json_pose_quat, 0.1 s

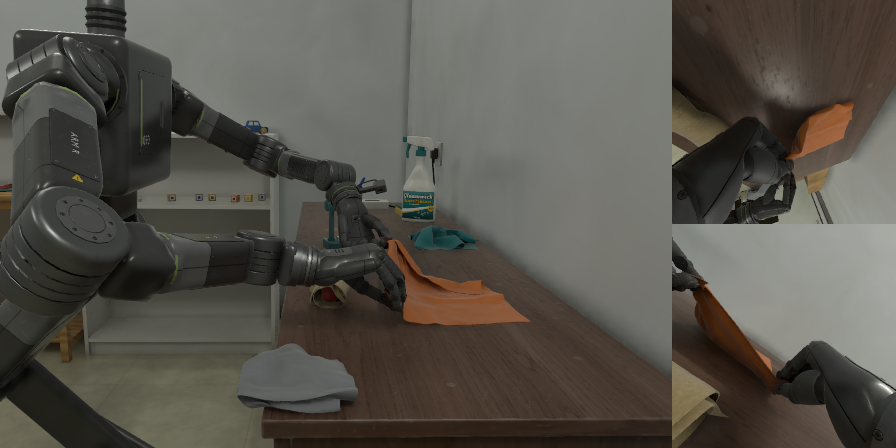R 494 -195 840, 66 8 -75, 74 5 66, 0, tips 14 42 125, 24 49 125, 4 48 126, -13 47 121, -27 49 109. L 508 10 887, 42 -91 0, 3 2 100, 0, tips 16 -41 124, 17 -53 126, 3 -47 124, -13 -47 122, -27 -49 110. Base. Camera 374 -993 1108, 4 98 -18, 100 -3 1
{"right": {"position": [0.494, -0.195, 0.840], "rotation": [0.232, 0.632, 0.688, 0.270], "gripper": 0.000, "thumb": [0.014, 0.042, 0.125], "index": [0.024, 0.049, 0.125], "middle": [0.004, 0.048, 0.126], "ring": [-0.013, 0.047, 0.121], "little": [-0.027, 0.049, 0.109]}, "left": {"position": [0.508, 0.010, 0.887], "rotation": [0.694, 0.686, 0.165, 0.143], "gripper": 0.000, "thumb": [0.016, -0.041, 0.124], "index": [0.017, -0.053, 0.126], "middle": [0.003, -0.047, 0.124], "ring": [-0.013, -0.047, 0.122], "little": [-0.027, -0.049, 0.110]}, "base": [0.000, 0.000, 0.000]}

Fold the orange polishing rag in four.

{"right": {"position": [0.490, -0.195, 0.837], "rotation": [0.233, 0.632, 0.688, 0.270], "thumb": [0.017, 0.066, 0.116], "index": [0.019, 0.037, 0.120], "middle": [0.005, 0.042, 0.123]}, "left": {"position": [0.505, 0.010, 0.885], "thumb": [0.018, -0.062, 0.115], "index": [0.019, -0.037, 0.120], "middle": [0.004, -0.044, 0.123], "little": [-0.027, -0.050, 0.110]}}
